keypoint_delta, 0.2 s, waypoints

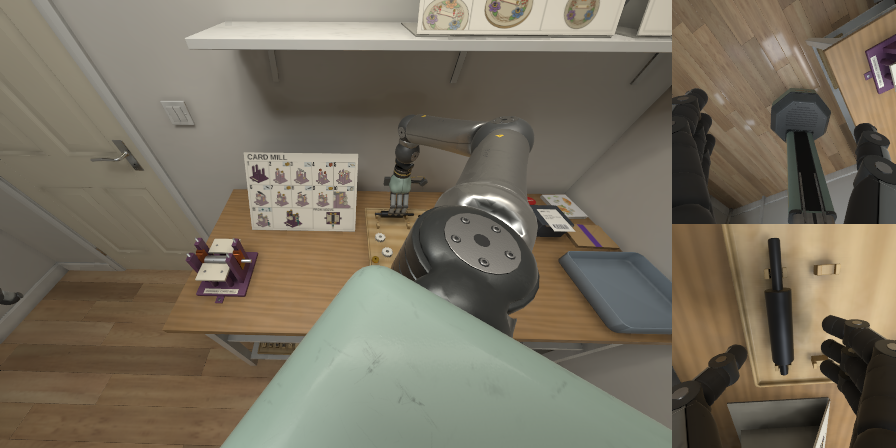R 235 619 657, 1 100 -2, -1 -2 -100, 68, tips 0 -44 145, 23 42 147, 0 42 147, -23 42 146. L -550 330 84, 0 100 0, 59 0 81, 126, tips 0 76 145, 23 -74 147, 0 -74 147, -23 -74 147. Base. Head -54 48. Camera 703, 0 75 67, 100 0 0

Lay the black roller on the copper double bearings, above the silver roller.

R500509500500501496500501505t500503500i500497500m500497500r500497500 L500500500500499500500500500 B500500500
